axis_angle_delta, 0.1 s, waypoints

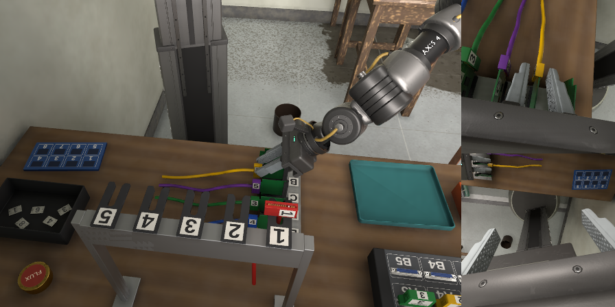R 300 -110 506, 0 0 -100, 0 -100 0, 110. L 401 88 56, -23 -67 -71, -94 33 0, 24. Camera 881 -90 660, -65 14 -74, 21 98 0

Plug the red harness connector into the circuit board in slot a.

right position: 0.0 0.0 0.0; rotation: 0.58 -0.81 0.07 0.1
left position: 0.2 1.0 4.0; rotation: 0.26 0.65 0.72 6.2
